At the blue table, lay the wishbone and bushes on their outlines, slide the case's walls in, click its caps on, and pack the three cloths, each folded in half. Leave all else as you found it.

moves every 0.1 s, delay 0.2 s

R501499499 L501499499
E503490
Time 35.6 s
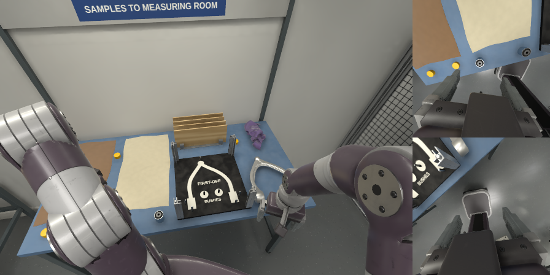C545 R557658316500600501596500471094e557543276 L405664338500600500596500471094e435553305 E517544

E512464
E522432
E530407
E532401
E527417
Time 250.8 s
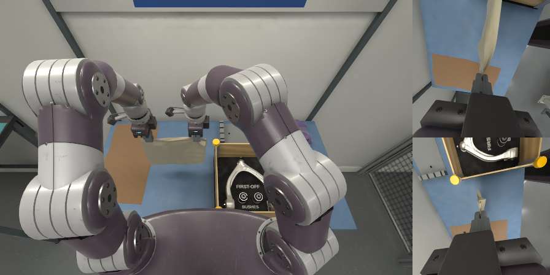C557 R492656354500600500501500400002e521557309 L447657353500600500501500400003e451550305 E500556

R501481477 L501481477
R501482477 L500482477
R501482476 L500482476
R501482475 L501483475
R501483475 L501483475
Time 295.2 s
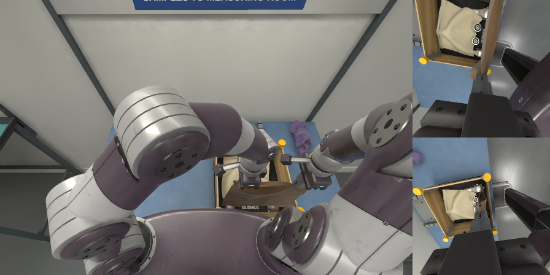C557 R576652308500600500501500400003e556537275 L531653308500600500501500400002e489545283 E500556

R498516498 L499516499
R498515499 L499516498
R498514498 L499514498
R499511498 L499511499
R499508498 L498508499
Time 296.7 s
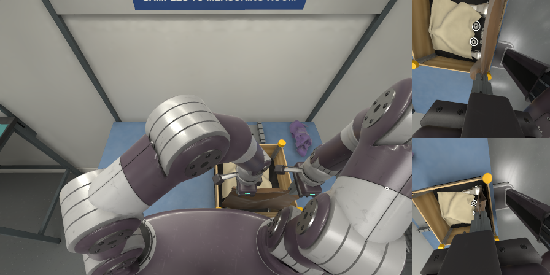C557 R576665308500600500501500400003e562543285 L531666307500600500501500400002e495552286 E500556

R498513510 L499513510
R498515512 L498515511
R499515513 L499515513500499500500
R499514513 L499514514
R499514513 L499514514500500500500
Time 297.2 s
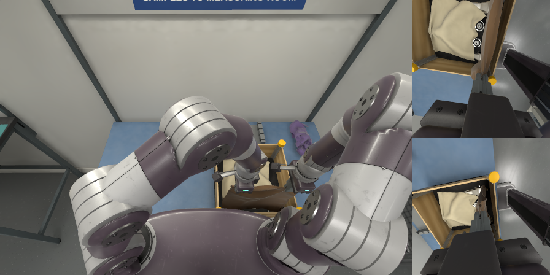C557 R576672313500600499501500400003e565548293 L531673312500600500501500400002e498557290 E500556

R499514513 L498514513
R499514514 L499514513
R498513514 L499514514
R499513513 L499514514
R499514513 L499514514
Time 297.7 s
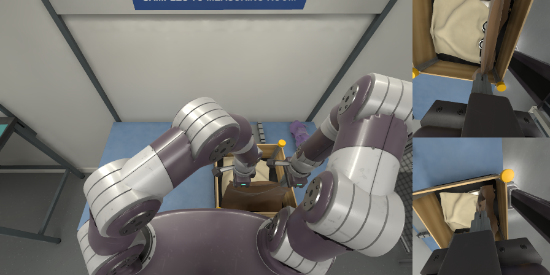C557 R576680321500600500501500400003e568555302 L531681320500600499501499400002e501564297 E500556

R499514513 L499514513
R499513513 L499514513
R499513514 L499514514
R499514514 L499514514
R499514513 L499514513
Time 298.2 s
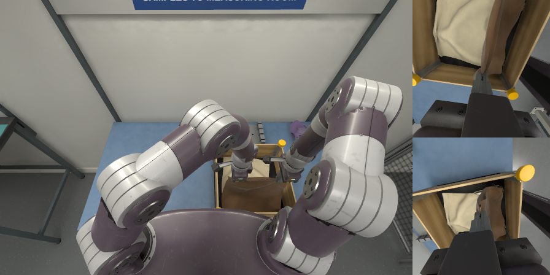C557 R576688328500600500501500400003e569563310 L531689327500600499501499400002e503571303 E500556

R499514513 L499514513
R499513514 L499514514
R499513514 L499514514
R499513514 L498513514
R499513514 L499513514
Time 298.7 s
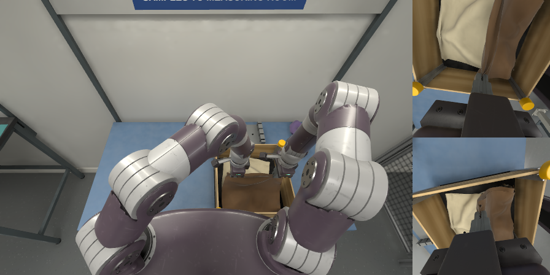C557 R576696336500600500501500400003e569571317 L531697335500600500501500400002e504580309 E500556

R499512515 L499512515
R499512515 L499512515
R499512515 L499512515
R499512515 L499512515
R499512515 L499512515
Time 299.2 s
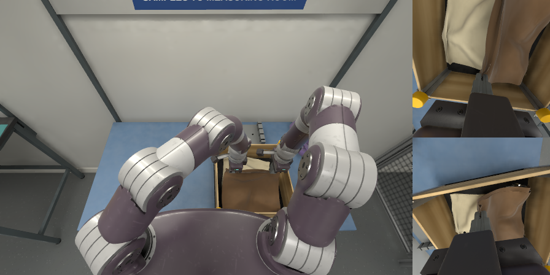C557 R576703344500600500501500400003e569579323 L531704343500600500501500400002e504588314 E500556

R499512515 L499513515
R499512515 L499512516
R499512516 L498512516
R499512515 L499512515
R499512515 L499512514
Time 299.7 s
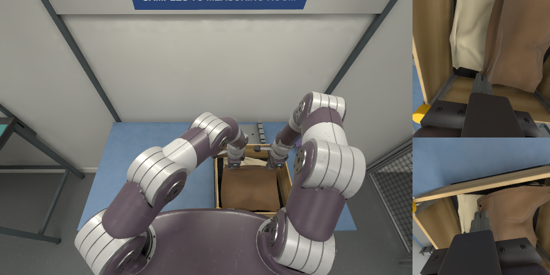C557 R576710353500600500501500400003e568587327 L530711352500600499501499400002e503598319 E500556

R499511513 L499511514
R499509512 L499509511
R499505508 L499506508
R499503504 L499503504
L499501501
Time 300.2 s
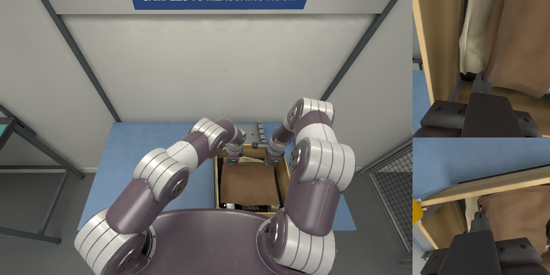C557 R575717360500600500501500400003e568596331 L530718359500600500501500400002e502608322 E500556

L499499500
hold
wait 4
R499498499 L499499498
hold
hold
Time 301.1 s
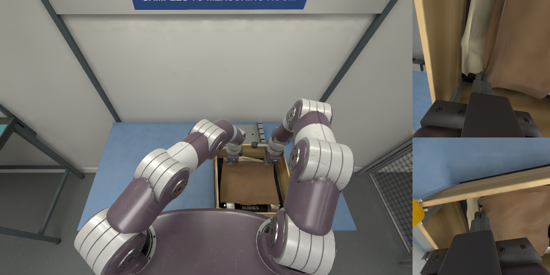C557 R575717361500600500501500400003e568597331 L530718360500600500501500400002e501610323 E500556

hold
R499499499500500499529 L499499499500500500530
hold
R499499499500500500500
hold
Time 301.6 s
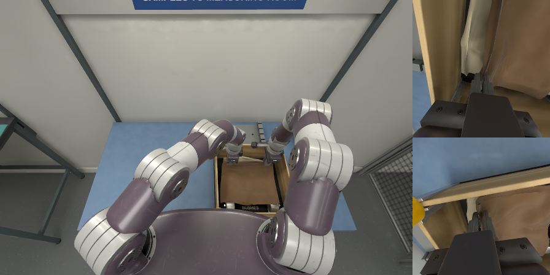C557 R575717361500600500501500400026e567597332 L530718360500600500501500400023e501610323 E500556

hold
hold
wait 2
R499497499 L498497499
R499495499 L499495499
R499492499 L499492500
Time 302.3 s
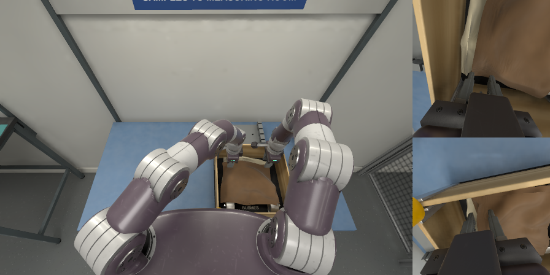C557 R575717361500600500501500400032e567597332 L530718360500600500501500400032e501610323 E500556

R499489500 L499490500
R499486500 L499487500
R499484500 L499484500
R500482500 L497482499
R501480499500500500503 L496480498
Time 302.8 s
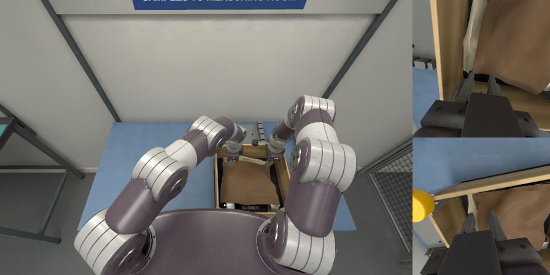C557 R575712361500600500501500400032e567593331 L530713361500600500501500400032e501606323 E500556

R502477499 L495477497
R503475497 L494475495500500500504
R504473496 L492473493
R504471495500500500503 L490471492
R505471495 L490470492
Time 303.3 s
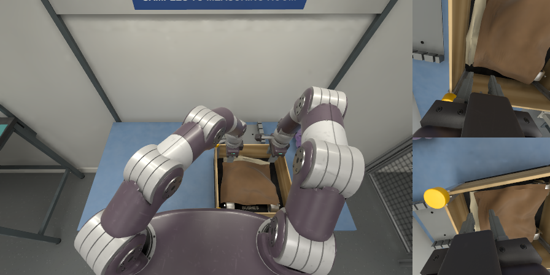C557 R577701361500600500501500400035e567584328 L528702359500600500501500400036e500595321 E500556

R505471495 L490471492499500500503
R504474496 L491474492
R503478496 L492478493
R502485497499500500500 L494485495
R501491498499500500503 L496491497
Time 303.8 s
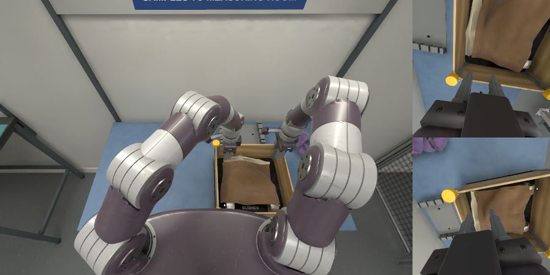C557 R580686359500600501501501400038e568572322 L524688356500600500501500400039e496580318 E500556

R500495499 L498495498
hold
hold
hold
hold
hold
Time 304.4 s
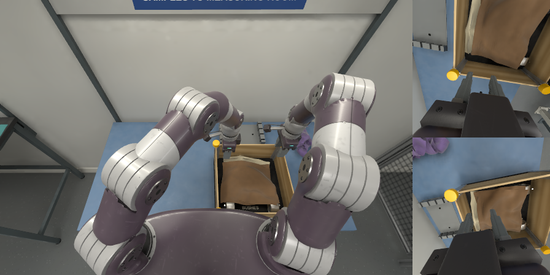C557 R580683359500600500501500400041e568569320 L523684355500600499501499400039e494576317 E500556

B500497500
B501487500
B502473500
B503460500
L506500500 B503451500
B503445500
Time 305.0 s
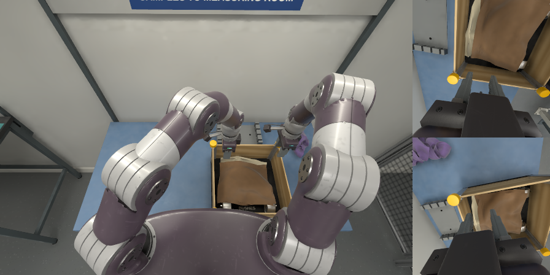C557 R582683359501600500501500400041e569569321 L524684355501600500501500400039e495576317 E500556

B503445500
B504448500
B503456500
B502467500
B501480500
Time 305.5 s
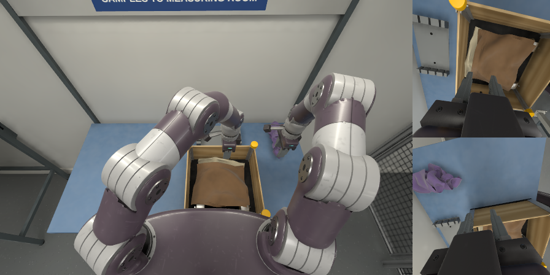C557 R580683359500600500501500400041e564569320 L522684355500600500501500400039e490576317 E500556

hold
hold
hold
hold
hold
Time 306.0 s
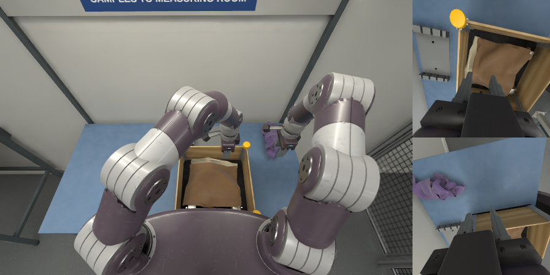C557 R580683359500600500501500400041e567569320 L522684355500600500501500400039e494576317 E500556

hold
hold
hold
hold
R499499500500498500500
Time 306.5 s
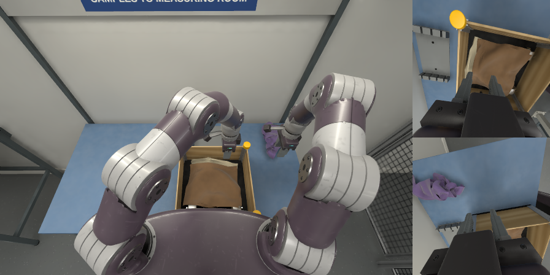C557 R580683359500600500501500400041e567569320 L523685355500600499501499400039e494576317 E500556

R501501501500496500503
R502502502500492500500
R502503504500488500500
R502504505500485500500
R502505506501483500505
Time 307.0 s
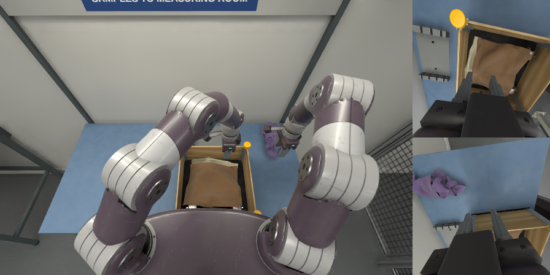C557 R581684360500600499510499400044e568570321 L523685355500600499501499400039e494576317 E500556

R502505506501483500500 L499499499
R502505506500483500503
R503505507500482500500
R503505507501482500503
R503505506501482500500
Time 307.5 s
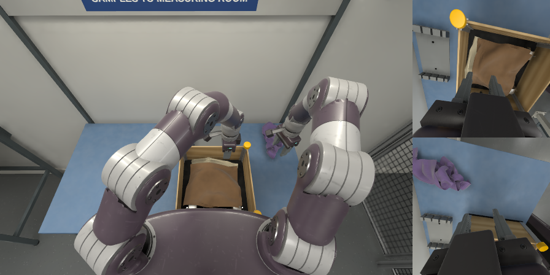C557 R583687363500600499540499408052e569574324 L523684355500600500501500400039e494576317 E500556

R502504506500483500503
R502505506500483500500
R503505507501482500503
R503505506501482500500
R503504507500483500503
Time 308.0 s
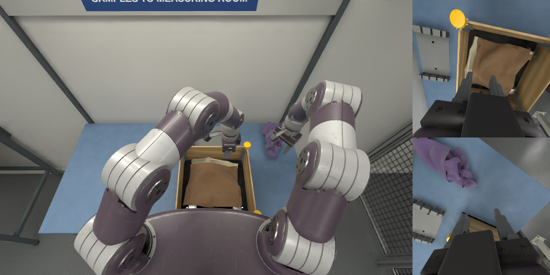C557 R585691368500600499567500426061e571578326 L523684355500600500501500400039e494576317 E500556

R502505506500483500500
R502505507501482499500
R503505507501482499500
R503505506500483500506
R503505506500483500500
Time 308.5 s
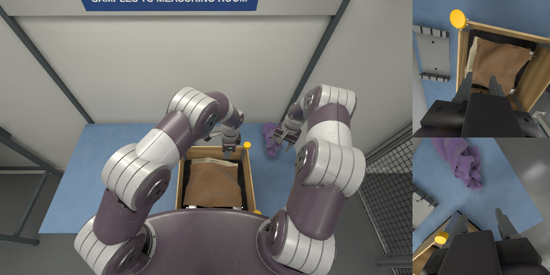C557 R587694372500600500588500452064e572583328 L523684355500600500501500400039e494576317 E500556

R502505506501483500500
R502504507501482500500
R503504506500483500505
R503504506500484500500
R502504505501487500500
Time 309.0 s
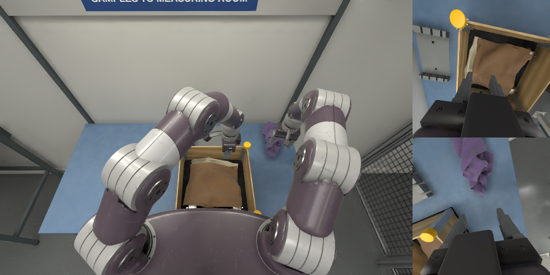C557 R589697376500600500598500483075e573588330 L523684355500600500501500400039e494576317 E500556

R501502503501491500500
R500501501500494500500
hold
hold
hold
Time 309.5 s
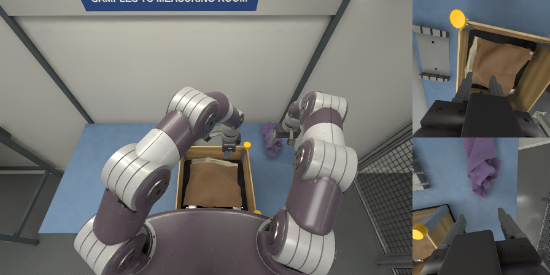C557 R590699378500600500600500501075e573592332 L523684355500600500501500400039e494576317 E500556

R499502499500499500500
R500507499500498500497
R501514498501497499500
R502521498501496499500
R502527498501496500500
R502531498500495500494
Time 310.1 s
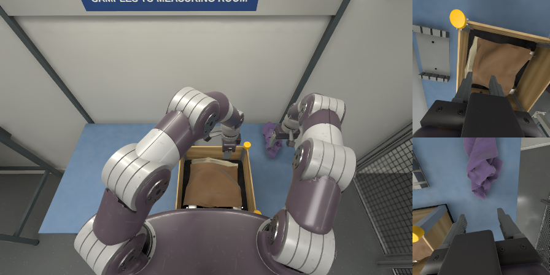C557 R590702378500600500600500504072e574595332 L523684355500600500501499400039e494576317 E500556

R503531498500495500500
R502529498501495500500
R501525499501496499500
R501523499
R500519499501499500500
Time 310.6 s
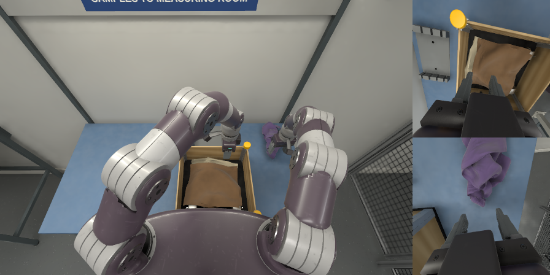C557 R592718377500600500599500513066e575609334 L523684355500600500501500400039e494576316 E500556

R499517499
R499516499
R499516499
R500513499
R499511499
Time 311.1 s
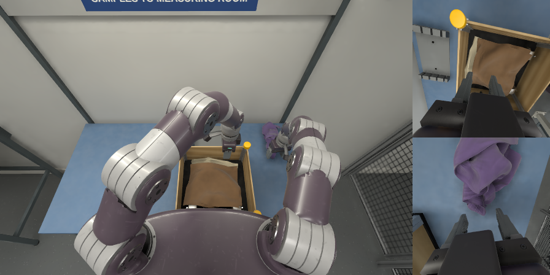C557 R592730377500600500599500515066e576620333 L523684355500600500501500400039e494576317 E500556

R499508499
R499505499
hold
hold
hold
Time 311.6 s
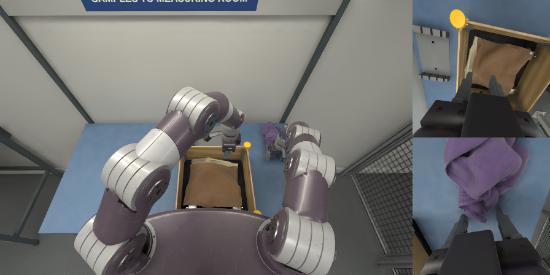C557 R592736377500600500599500515066e575627333 L523684355500600500501500400039e494576317 E500556

hold
R499499499
R499500499
R499501499
hold
R499500499
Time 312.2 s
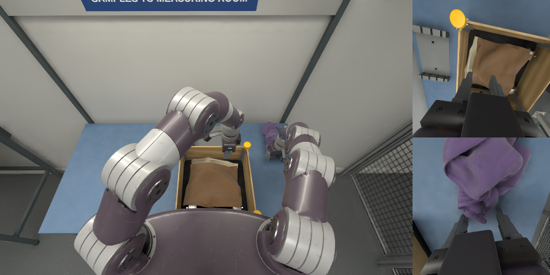C557 R592736377500600501599500515066e575627333 L523684355500600499501499400039e494576317 E500556

R499500499500500500492
hold
hold
hold
R499499499500500499492
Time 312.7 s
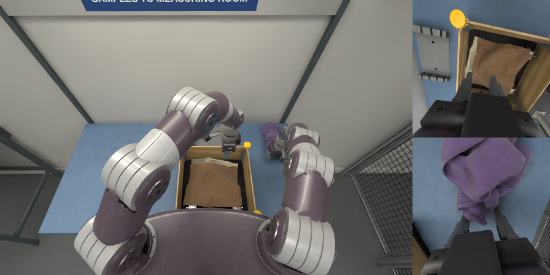C557 R592737377500600500599500515058e575629332 L523684355500600499501499400039e494576317 E500556

hold
R499500498
hold
R499500499500500500492
hold
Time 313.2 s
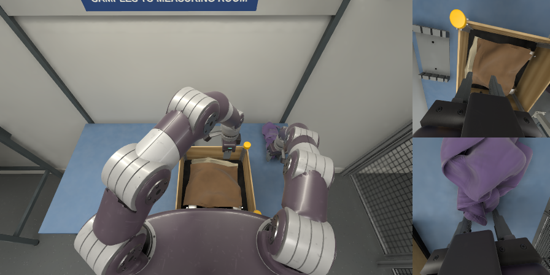C557 R592737377501600500599499515050e575629332 L523684355500600499501499400039e494576317 E500556

hold
hold
R499500499500500500491
hold
hold
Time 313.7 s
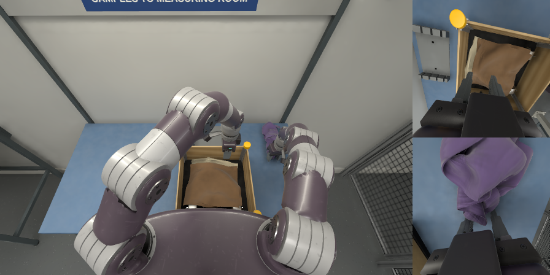C557 R592737378501600500599499515032e575629333 L523684355500600500501500400039e494576317 E500556

hold
R499500499500500500490
R499500499500500500490
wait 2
R499500499500500500493
hold
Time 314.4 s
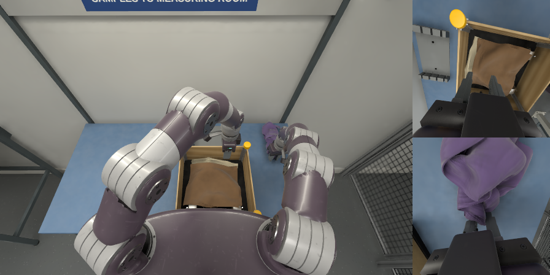C557 R592737378501600500599499515023e575629333 L523684355500600500501500400039e494576317 E500556

hold
hold
R499500499500500500493
hold
hold
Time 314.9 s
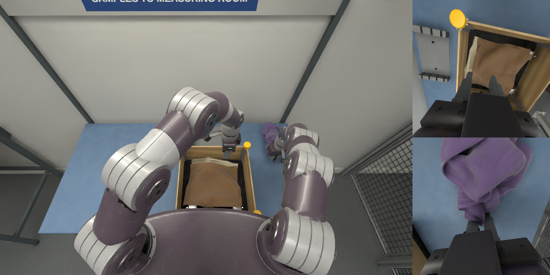C557 R592737378501600500599499515015e575629333 L523684355500600500501500400039e494576317 E500556

R499499499
R499500499500500500495
hold
hold
hold
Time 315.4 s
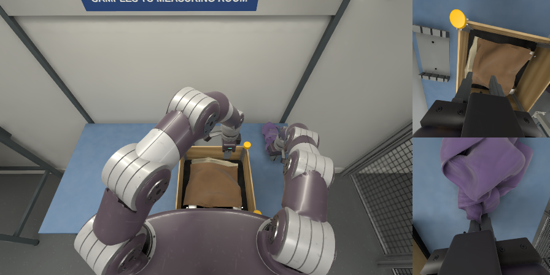C557 R592737378500600500599499515007e575629333 L523684355500600499501499400039e494576317 E500556

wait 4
R499498499 L499497499
R499492499e500495500 L499492499e500493501
R499483499e500486500 L499484499e500485501
R499475499e500478500 L499476499e500479500
R499471498e501473501 L499471498e499476499
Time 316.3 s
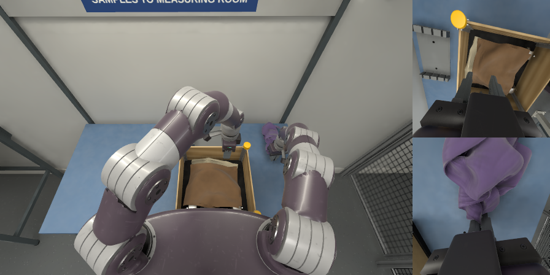C557 R592737377500600500599500515007e575630332 L523684355500600499501499400039e494577316 E500556

R499472498e501475501 L499473498e500476500
R499475499e500479500 L498476498e500479501
R499479499e500482499 L499479499e500481501
R499479500e500482500 L499480500e500482501
R499480499e500484500 L499481499e501483501
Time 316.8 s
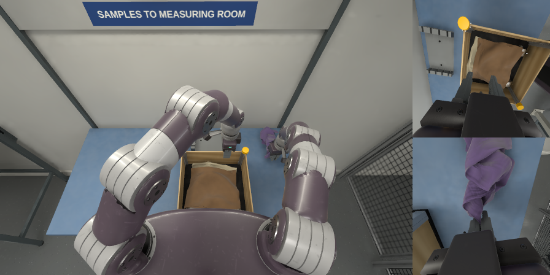C557 R592735377500600500599500515007e575628333 L523682355500600500501500400039e494576316 E500556

R499479499e500483499 L499480499e500482501
R499482498e500486499 L499483499e501483502
R499489498e500494499 L498490498e502490503
hold
L499499499
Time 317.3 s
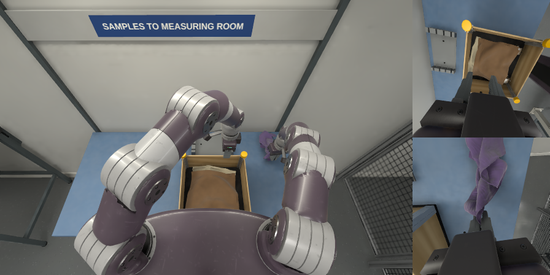C557 R592736377500600500599500515007e575628333 L523684355500600500501500400039e494576316 E500556

hold
R499498499
hold
R499497499
R499494499500499500500
R499488499500497500500
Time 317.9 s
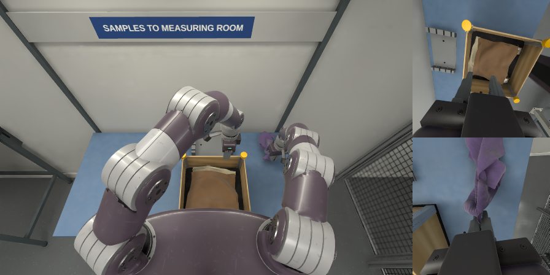C557 R592737377500600500599500515007e575629332 L523684355500600499501499400039e494576316 E500556

R499480500500494500500
R499473501500491500500
R499468501500490500500
R500464501500489500500
R499463501499489500500
